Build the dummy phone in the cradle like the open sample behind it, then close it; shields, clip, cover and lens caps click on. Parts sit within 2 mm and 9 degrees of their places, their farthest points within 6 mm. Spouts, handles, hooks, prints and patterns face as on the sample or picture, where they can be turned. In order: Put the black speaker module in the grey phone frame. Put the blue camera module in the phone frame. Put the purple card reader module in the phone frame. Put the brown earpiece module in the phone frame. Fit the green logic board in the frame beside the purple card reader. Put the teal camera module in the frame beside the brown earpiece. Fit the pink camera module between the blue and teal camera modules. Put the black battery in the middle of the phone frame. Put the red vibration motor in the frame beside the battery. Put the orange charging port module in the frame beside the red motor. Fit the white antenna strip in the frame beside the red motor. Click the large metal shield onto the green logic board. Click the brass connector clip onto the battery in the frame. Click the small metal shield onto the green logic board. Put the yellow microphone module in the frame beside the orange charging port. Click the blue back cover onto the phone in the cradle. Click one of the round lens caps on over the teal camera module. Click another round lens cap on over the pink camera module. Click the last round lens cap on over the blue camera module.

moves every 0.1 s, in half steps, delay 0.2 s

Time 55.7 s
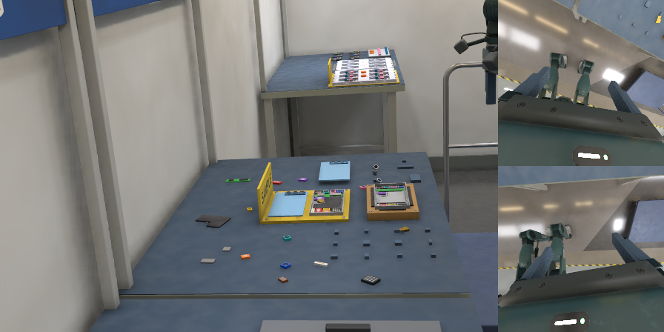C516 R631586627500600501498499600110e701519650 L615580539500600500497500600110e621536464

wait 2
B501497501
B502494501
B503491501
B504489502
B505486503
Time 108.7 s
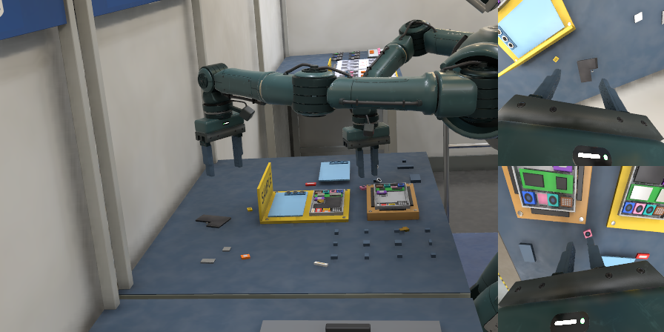C516 R561636677500600501403500476024e606558731 L471618635502600499429501430073e526563587

L499584503500464500500
L501560502500468500500
L501536502501482502500
L500520500
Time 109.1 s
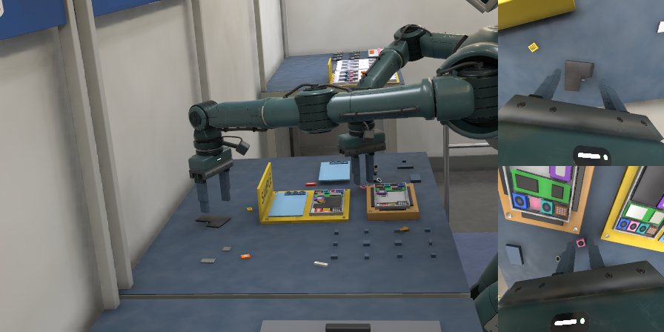C516 R559638675499600502404500471024e605560730 L468636634502600499449500414073e527571591

hold
L501502502498500501500
hold
L500500500500500500500
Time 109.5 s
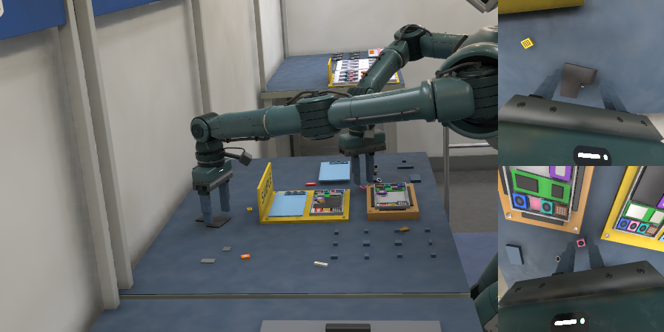C516 R559638675499600502404500471024e605559730 L468641634501600500456500410073e528574592

hold
hold
hold
R501512502
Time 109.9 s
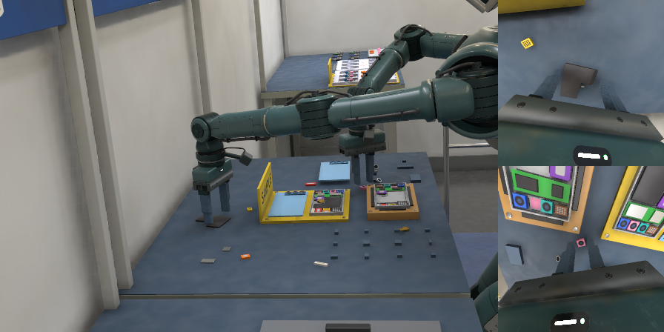C516 R559638675499600502404500471024e605559730 L468641635501600499456500410073e528574592

R499524503498498501500
R499520503
R500508500e500498500
hold
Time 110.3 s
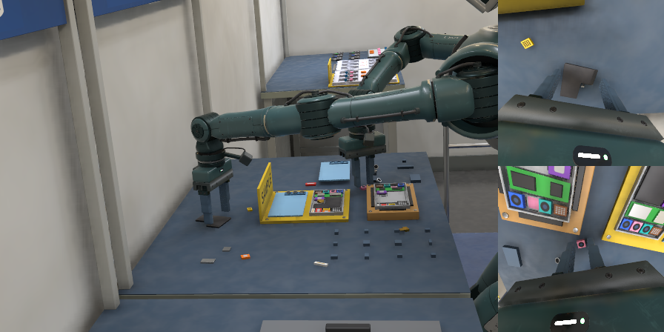C516 R559641676499600501404499470024e605562730 L468641635501600499456500410073e528574592

hold
R500500500
R500500500500500500487
hold
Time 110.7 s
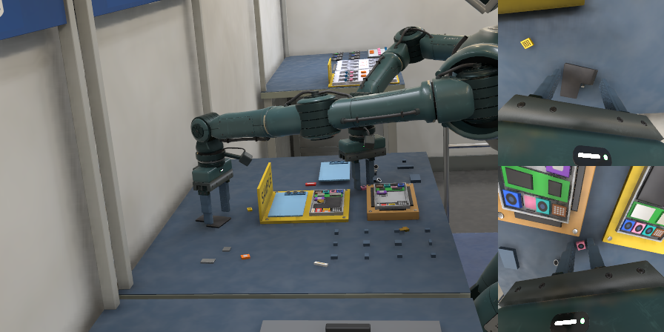C516 R559642676499600501405499470024e605561730 L468641635501600499456500410073e528574592

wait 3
R500500500500500500496
R500500500500500500505
hold
hold
R500486500
R504468498500502500500
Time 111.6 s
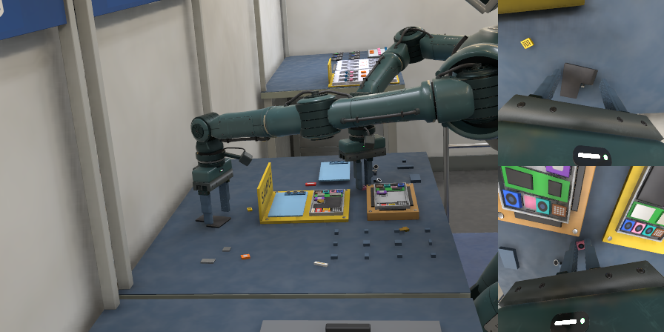C516 R559642676499600501405499470014e605561730 L468641635501600499456500410073e528574592

R512454489500512500500
R523450476499524498500
R536460462499530498500
R545474453500530500500e492476490
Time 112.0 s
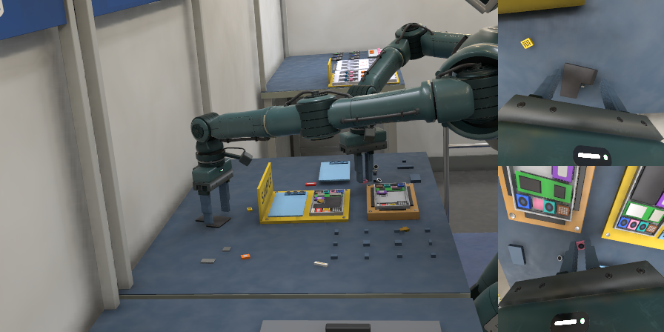C516 R561636675498600501403499474014e606558730 L468641635501600499456500410073e528574592

R548486451500528500500
R549498453499530498500
R538514461499530498500
R527524474500528500500
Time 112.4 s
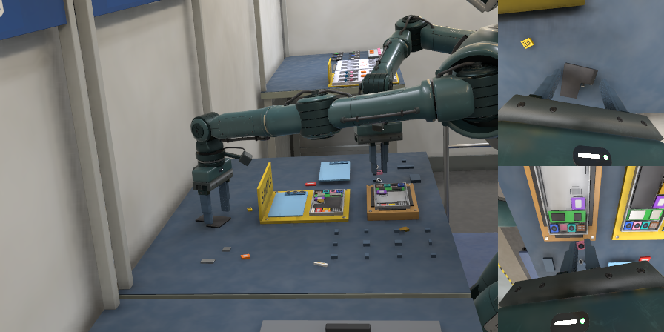C516 R571629664498600501400498499014e604553728 L468641634501600499456500410073e528574592

R514524488500518500500
R503516496
R500508500
hold
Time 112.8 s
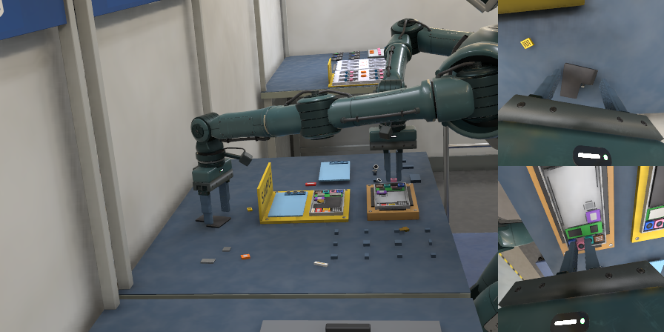C516 R576634659498600501401498515014e601556726 L468641635501600499456500410073e528574592

hold
hold
R498504501
R498508501
R500508500
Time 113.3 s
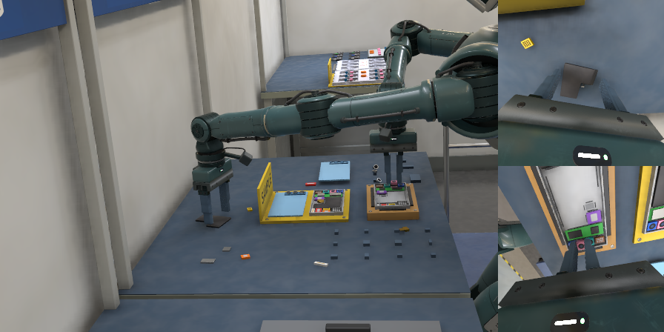C516 R576634659498600501401498515014e601556726 L468641635501600499456500410073e528574592

R500506500500500500510
R500502500500500500505
hold
hold
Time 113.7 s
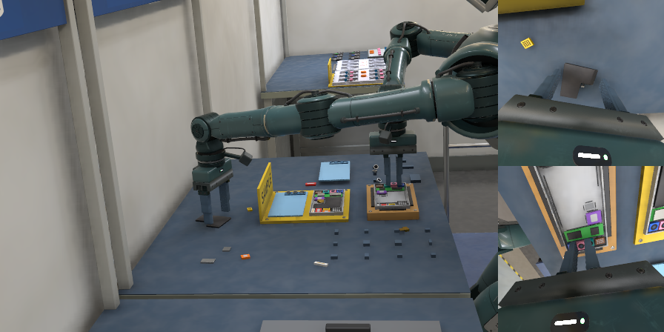C516 R576636659498600501401498515018e601557726 L468641635501600499456500410073e528574592

hold
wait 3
L500504504
L501508506
L500514504
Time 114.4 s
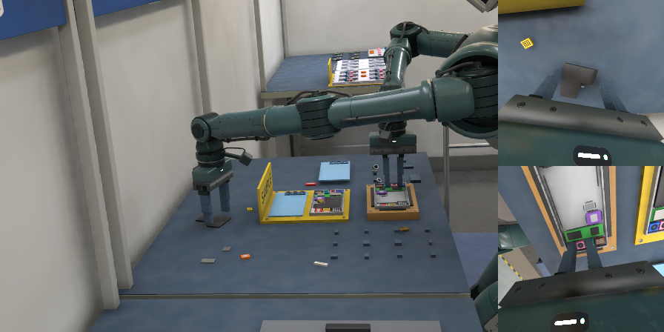C516 R576636659498600501401498515019e601557726 L468641634501600499456500410073e528574592

L498516501
L500512500
L500506500
hold
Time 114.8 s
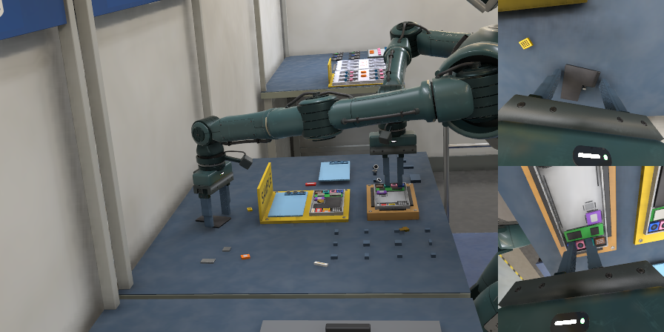C516 R576636659498600501401498515019e601557726 L468644635501600499456500410073e529576595

hold
L501500502500500500486
hold
L500500500
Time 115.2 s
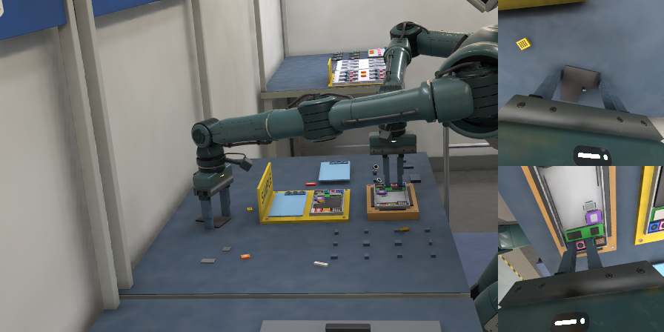C516 R576636659498600501401498515019e601557726 L468644635501600499456500410073e529576595

hold
hold
L500500500500500500494
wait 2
L502494499
L504486495
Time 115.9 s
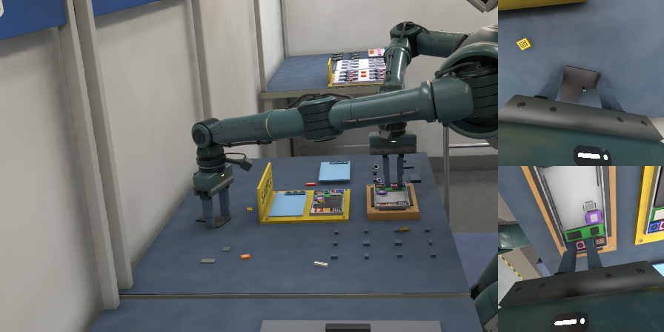C516 R576636659498600501401498515019e601557726 L468644635501600499456500410063e529576595

L510482490
L517482486
L521486484
L522492481
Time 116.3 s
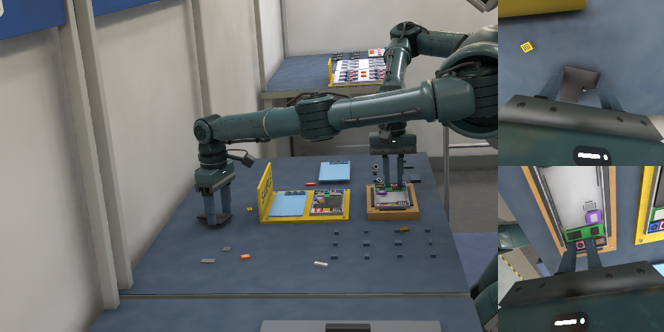C516 R576636659498600501401498515019e601557726 L470641634500600499456499410063e526573586

L521502484
L516514487
L510518492
L504516498
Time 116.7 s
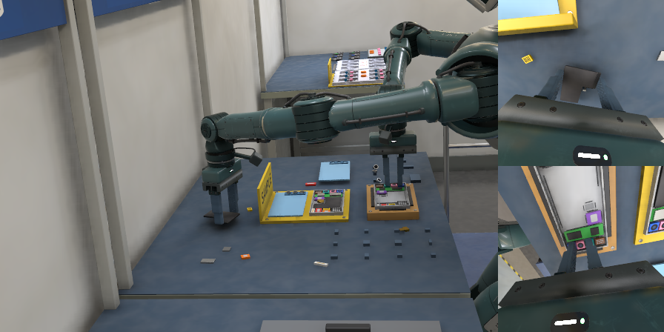C516 R576636659498600501401498515019e601557726 L474641630501600499456500410063e525573577

L500512500
L498508501500500500510
L500504500500500500507
L500500500
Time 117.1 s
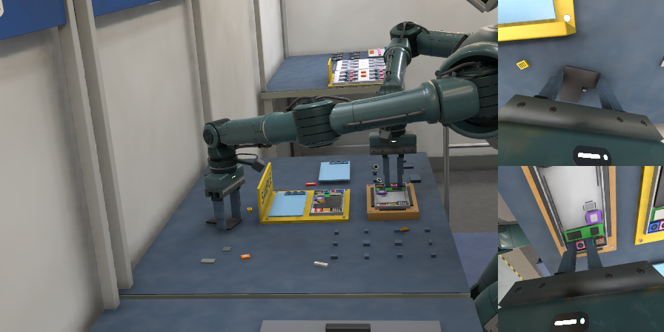C516 R576636659498600501401498515019e601557726 L474644630501600499456500410063e525574577

hold
hold
hold
R502490499 L500490500500500500519
R496480502500502500500 L500480500500502500500
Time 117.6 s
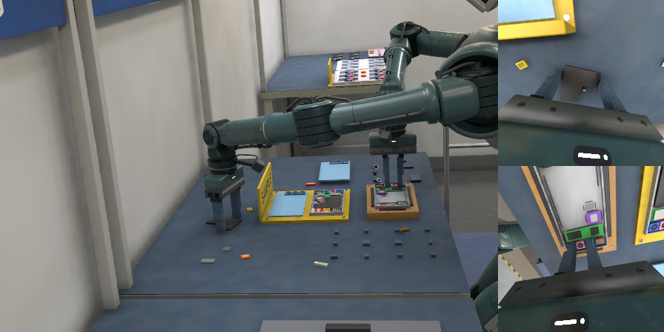C516 R576636659498600501401498515019e601557726 L474644630501600499456500410070e525574578

R478480514500516500500 L500480500501516502500
R455486529500532500504e508490507 L498488501502532504500
R438492541500548500500e509492509 L495492503504546507500
R430496547500558500500e505502504 L494492506506558506500
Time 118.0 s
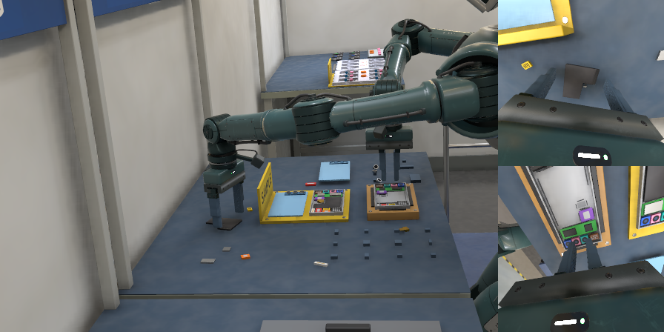C516 R571632662498600501404498527019e602555727 L474641630500600500446500416089e525572576

R427500549500564500500e501506502 L493492508507568505500
R425502550500568500500e496506497 L491492509508572507500
R425502550500570500500e492510493 L493494508509574504500
R427500549500570500500e491506491 L496494509509574504500
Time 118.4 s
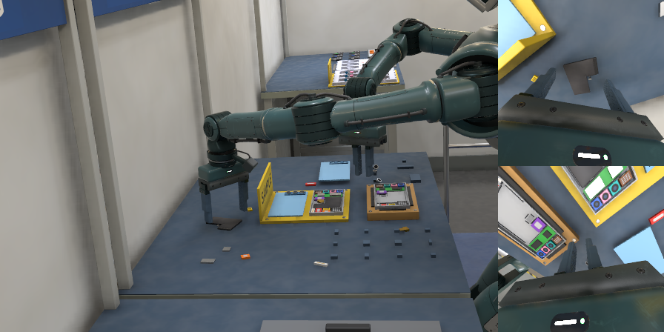C516 R557631672499600501423499563022e603555727 L473639632497600505416500446089e525572574

R427500549501570502500 L496496509511574503500
R426502552501568502500 L496496509510574501500
R426508552500564500500 L495500507509568500500
R430514547500558500500 L496502509508560498500
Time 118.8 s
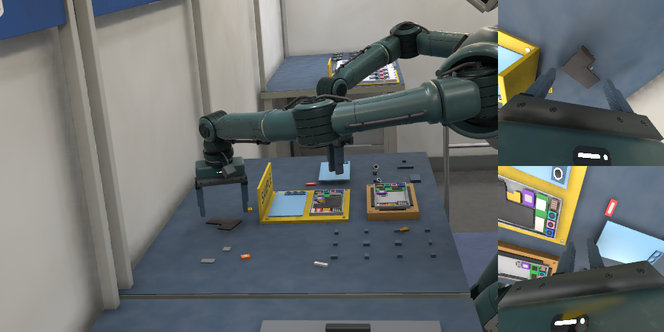C516 R539631684500600501472499596023e600558724 L471638633501599515400500506089e525573574

R447522536501548502500 L497506504506548499500
R465526524501534502500 L499508503504536500500
R483524511501518502500e492508489 L500510500502520499500
R495516503 L499510503
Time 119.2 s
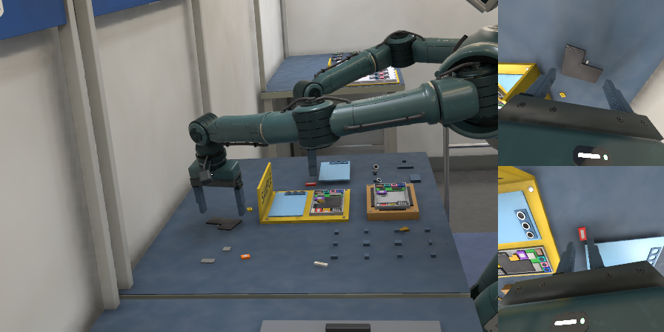C516 R527636692500600501509500600023e595563719 L471639635509598518409500542089e526575579

R500508500 L500506500
L500502500
hold
hold
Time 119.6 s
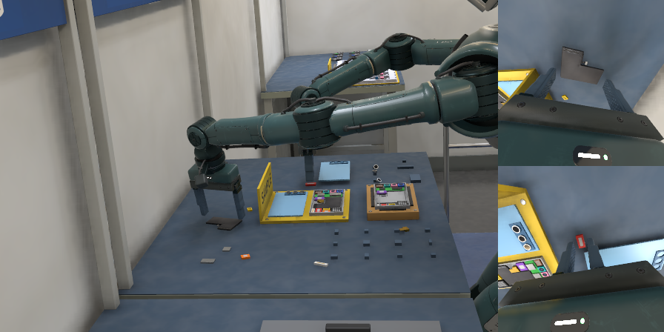C516 R527638692499600501511499599023e595563719 L471640635510598518410501544089e526575581

hold
L500512500500498500500
L499522498
L499520498
L500510500
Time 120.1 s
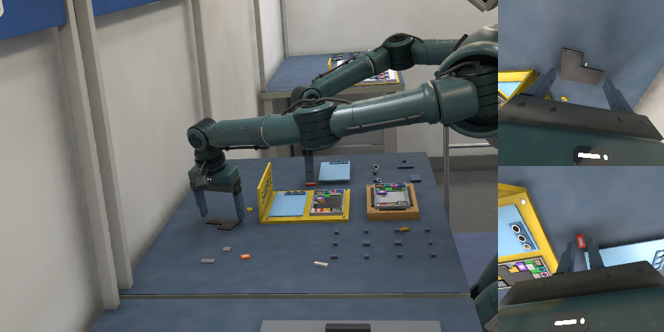C516 R527638692499600501511499599023e595563719 L471642635509598518410501543089e526576581

hold
hold
L499500498500500500486
hold
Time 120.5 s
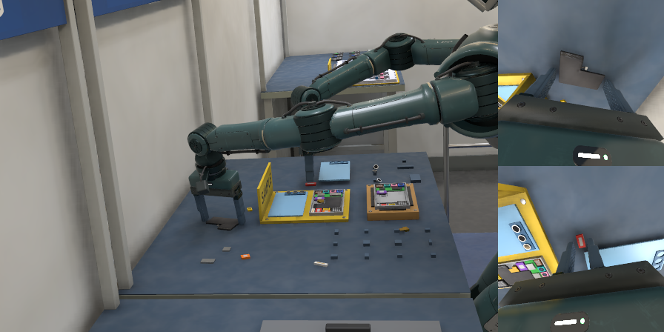C516 R527638692499600501511499599023e595563719 L471644635509598518410501543089e526577582

L500500500
hold
hold
L500500500500500500494
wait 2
L500484500
L500466500500502500500
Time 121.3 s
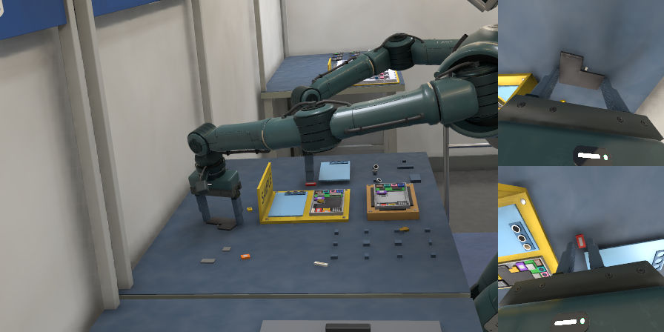C516 R527638692499600501511499599023e595563719 L471644634509598518410501543079e526577582

L500442500500512500500
L503424501500524500500
L512406500500530500500
L526398502500530500500
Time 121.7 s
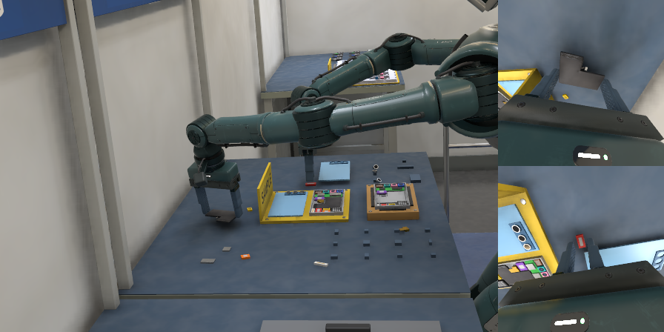C516 R527638692499600501511499599023e595563719 L471637635510598518412500547079e526574580

L555420504500528500500
L583450505499528498500
Re502500499 L603482505499528498500e500488438
L613506507499530498500
